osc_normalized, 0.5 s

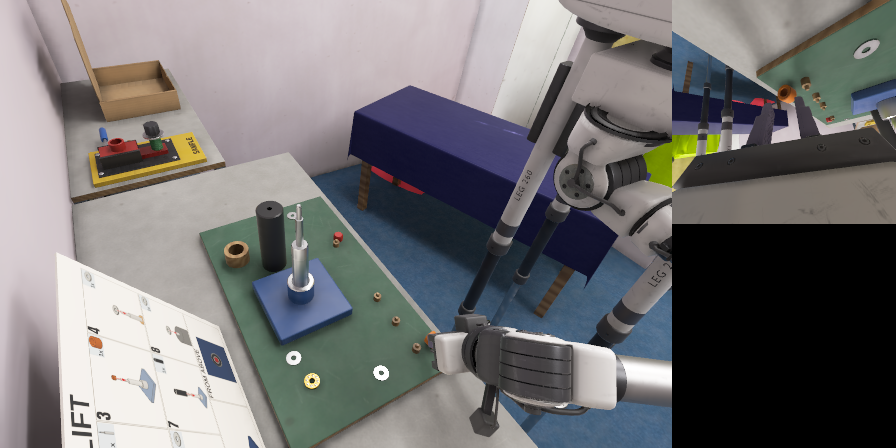R 582 26 58, -26 -57 -78, 90 -43 1, 30. Base. Camera 939 193 606, -44 -60 -67, -83 56 4

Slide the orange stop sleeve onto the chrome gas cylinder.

[-0.011, 0.038, -0.043, -0.266, 0.077, 0.468, 0.45, 0.000, 0.000, 0.000]
